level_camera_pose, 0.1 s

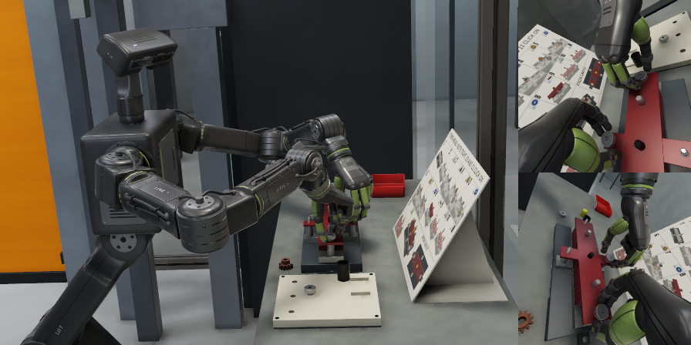R 118 615 1566, 0 100 0, 64 0 77, 26, tips 15 27 124, 24 68 126, 6 68 125, -9 40 62, -22 39 55. L 181 614 1687, 1 100 0, -50 0 86, 27, tips 15 -26 124, 23 -68 126, 6 -67 125, -10 -41 61, -22 -40 56. Base. Camera 703, -2 28 96, 100 7 0
R529654642500600500564500577026t500500500i500500500m500500500r500500500l500500500 L545654672501600500450500586027t500500500i500500500m500500500r500500500l500500500 B500500500

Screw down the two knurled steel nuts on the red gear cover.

R530654642500600501530500595026i500499500r500499502l500500502 L546653672501600500420500561027r500500501l500500502
